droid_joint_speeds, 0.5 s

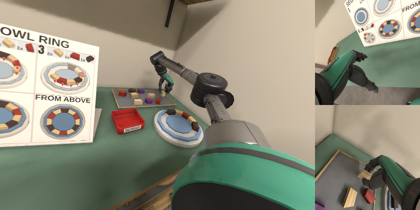R joints -43 121 58 50 70 -103 101, 534 -651 62, 0 1 -100, -49 -87 -1, 22, tips 15 28 124, 23 65 125, 6 65 125, -9 41 62, -21 39 56. L joints 94 50 -40 137 72 -115 69, 433 148 124, 0 0 -100, -100 0 0, 96, tips 15 12 123, 21 -106 124, 4 -106 125, -13 -107 122, -28 -104 102. Torso joints 112. Base. Head -52 18. Camera 200 -74 314, 45 -75 -48, -75 -61 25

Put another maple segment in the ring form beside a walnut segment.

[0.75, -0.98, -0.01, 1.44, -0.52, -0.15, -0.66, 0.93, 0.000, -0.004, 0.000, 0.002, 0.002, 0.000, 0.001, 0.003, 0.000, 0.000, 0.001, -0.008, -0.002, 0.002, -0.007, 0.00, 0.00, 0.00, 0.00, 0.00, 0.00, 0.00, 0.00, 0.000, 0.000, 0.000, 0.000, 0.000, 0.000, 0.000, 0.000, 0.000, 0.000, 0.000, 0.000, 0.000, 0.000, 0.000, 0.000, 0.000, 0.000, 0.000, 0.00, 0.00]
